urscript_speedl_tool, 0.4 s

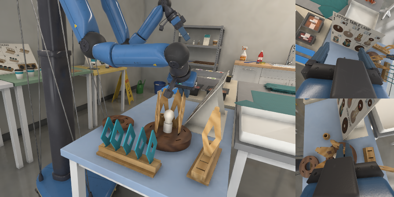R 164 191 689, 34 69 64, 88 0 -47, 8. L 222 -26 1071, 64 76 -15, -23 0 -97, 94. Camera 409, 2 31 95, 100 -7 0

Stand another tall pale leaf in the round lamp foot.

speedl(in_tool([0.001, -0.003, 0.002, 0.03, -0.01, -0.02]), a=5) # right
rq_move(255) # right
speedl(in_tool([0.000, 0.000, 0.000, 0.00, 0.00, 0.00]), a=5) # left
rq_move(0) # left
